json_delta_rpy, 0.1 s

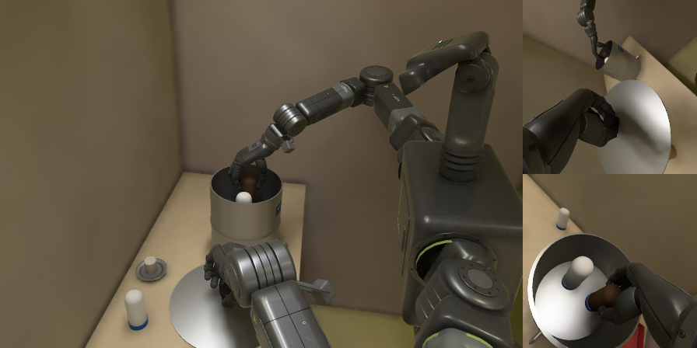R 474 -269 212, 1 1 -100, 95 32 1, 41, tips 15 19 125, 21 75 125, 4 74 126, -12 75 121, -27 79 110. L 392 204 308, 34 -1 -94, -20 98 -8, 18, tips 13 -32 124, 21 -64 125, 4 -66 125, -12 -60 122, -28 -63 110. Base. Camera 255 658 854, 17 -83 -54, -97 -22 4

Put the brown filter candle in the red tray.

{"right": {"position": {"x": 0.6, "y": -0.1, "z": -0.1}, "rotation": {"roll": 0.0, "pitch": 0.0, "yaw": 0.4}, "grip": 0.25, "thumb": {"thumb_x": 0.0, "thumb_y": 1.2, "thumb_z": 0.0}, "index": {"index_x": 0.0, "index_y": -1.1, "index_z": 0.0}, "middle": {"middle_x": 0.0, "middle_y": 4.1, "middle_z": -0.9}, "ring": {"ring_x": 0.0, "ring_y": -1.1, "ring_z": 0.0}}, "left": {"grip": 0.04}}
